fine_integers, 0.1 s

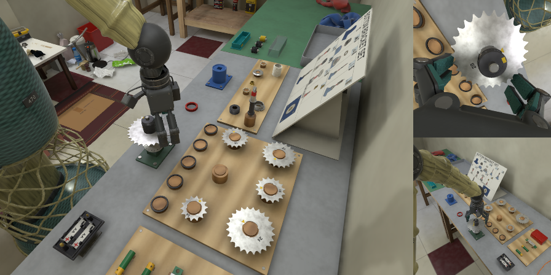R 656 -83 81, -1 1 -100, -44 90 1, 110. Camera 837 -535 546, -10 68 -73, 99 14 -1
65553,-8336,8107,7156,-30539,-135,10963

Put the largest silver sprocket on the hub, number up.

65570,-8352,8087,7137,-30459,-87,11200
